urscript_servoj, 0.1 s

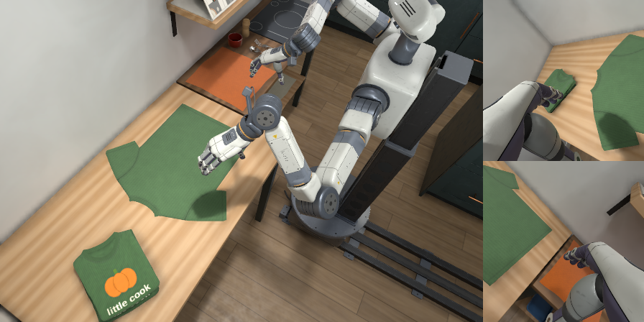R joints 111 -5 -87 95 -105 88 -91, 439 180 1060, 0 0 -100, 98 22 0, 96, tips 15 -12 123, 21 106 124, 4 106 125, -13 107 122, -28 104 102. L joints -14 77 63 106 58 -113 34, 351 623 1125, 0 -1 -100, -68 -74 0, 96, tips 15 12 123, 21 -106 124, 4 -106 125, -13 -107 122, -28 -104 102. Torso joints 632. Base. Camera 71 1080 1917, 24 -51 -83, -85 -52 7
servoj([1.9437, -0.0901, -1.5223, 1.6647, -1.8410, 1.5380, -1.5839]) # right
rq_move(0) # right
set_thumb([0.015, -0.012, 0.123]) # right
set_index([0.021, 0.106, 0.124]) # right
set_middle([0.004, 0.106, 0.125]) # right
set_ring([-0.013, 0.107, 0.122]) # right
set_little([-0.028, 0.104, 0.102]) # right
servoj([-0.2357, 1.3478, 1.1048, 1.8423, 1.0076, -1.9750, 0.5948]) # left
rq_move(0) # left
set_thumb([0.015, 0.012, 0.123]) # left
set_index([0.021, -0.106, 0.124]) # left
set_middle([0.004, -0.106, 0.125]) # left
set_ring([-0.013, -0.107, 0.122]) # left
set_little([-0.028, -0.104, 0.102]) # left
set_torso([0.632])
set_base([0.000, 0.000, 0.0000])

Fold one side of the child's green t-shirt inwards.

servoj([1.9240, -0.1647, -1.5404, 1.5919, -1.8640, 1.4985, -1.6141]) # right
servoj([-0.2412, 1.3763, 1.1007, 1.7656, 0.9117, -1.9895, 0.6409]) # left
set_base([0.000, 0.000, -0.0001])
